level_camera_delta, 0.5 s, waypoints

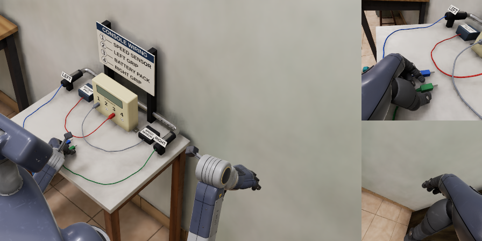R 190 1237 901, 0 100 0, 73 0 68, 96, tips 15 -12 123, 21 106 124, 4 106 125, -13 107 122, -28 104 102. L -366 1647 1394, 46 74 49, 73 0 -68, 12, tips 15 -28 125, 15 -66 125, 6 -43 74, -10 -40 66, -21 -39 59. Base. Camera 1662, 3 73 69, 100 -4 0

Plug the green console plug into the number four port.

R500500499 L501504499500500500493t500495500i500505500m500500500l500500500 B500500500
